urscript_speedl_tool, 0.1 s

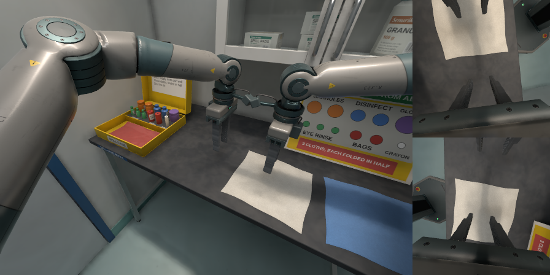R 206 380 380, 0 100 1, 54 0 84, 51. L 52 379 480, 0 100 0, -54 0 -84, 50. Base. Head -2 36. Camera 478, 0 59 81, 100 0 0

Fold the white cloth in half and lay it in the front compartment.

speedl(in_tool([0.003, 0.002, 0.002, 0.00, 0.00, 0.00]), a=5) # right
rq_move(153) # right
speedl(in_tool([-0.003, -0.002, 0.002, 0.00, 0.00, 0.00]), a=5) # left
rq_move(156) # left
set_base([-0.129, -0.203, 0.00])
set_head([0.00, 0.00])
